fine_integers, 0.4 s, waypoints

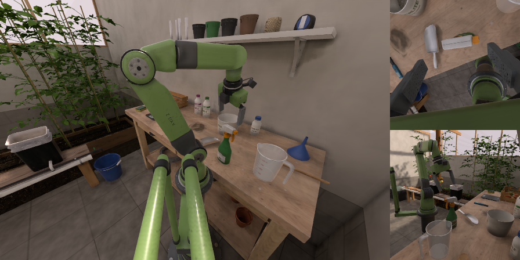R 158 129 296, 15 34 -93, 52 -82 -22, 104. Camera 1 -390 530, 1 86 -51, 100 -1 0
15779,12880,29597,-27297,-7430,-3400,10400

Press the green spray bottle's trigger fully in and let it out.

15220,13047,25279,-27414,-7140,-3605,10400
